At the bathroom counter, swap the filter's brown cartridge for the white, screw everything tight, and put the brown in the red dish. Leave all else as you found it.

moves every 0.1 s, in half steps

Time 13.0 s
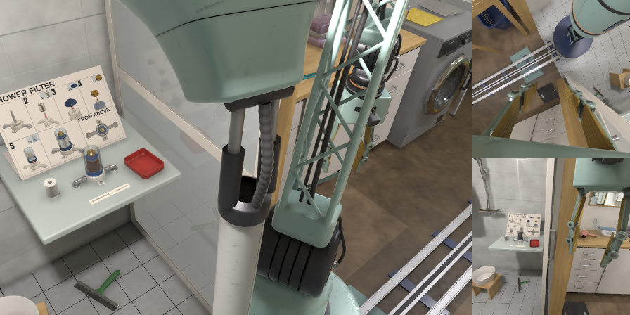C540 R586689476501600502400501493078e561505422

R446422433495518501500
R435426436495516501500
R425430439495512504500
R416440445495508504500
R409450457
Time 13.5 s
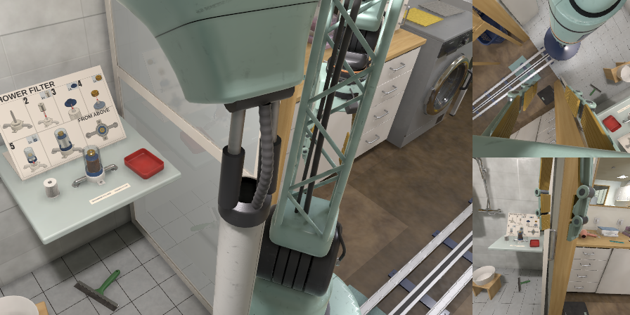C540 R570673461502600502400502505078e544498387

R407464473495498504500
R411476482496496507500
R415486491496492507500
R418494495496488507500
R418496499498486508500
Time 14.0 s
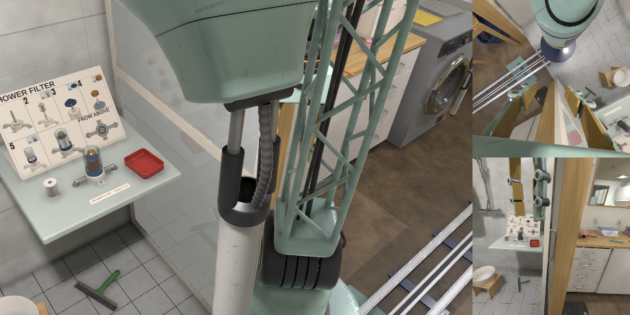C540 R547666456504600501400504501078e540498373

R418498499499486511500
R417500496499486511500
R416502494498486508500
R417504492498490508500
R417506492498494508500
